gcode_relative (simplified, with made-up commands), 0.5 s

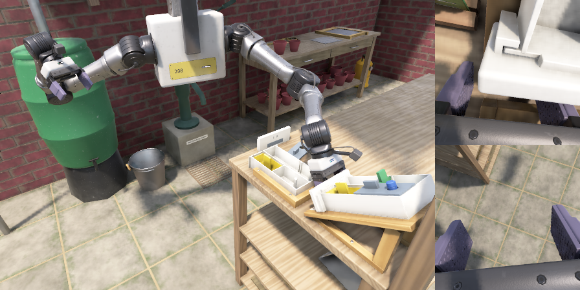R 273 -447 307, 49 42 -76, 68 -73 4, 94. L 744 254 34, 51 13 -85, 25 -97 0, 74. Base. Camera 1256 -259 624, -81 24 -54, 32 95 -6

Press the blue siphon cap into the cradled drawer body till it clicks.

T2 G91 G1 X1.3 Y0.4 Z-4.5 A0.0 B0.0 C0.0 S33.8
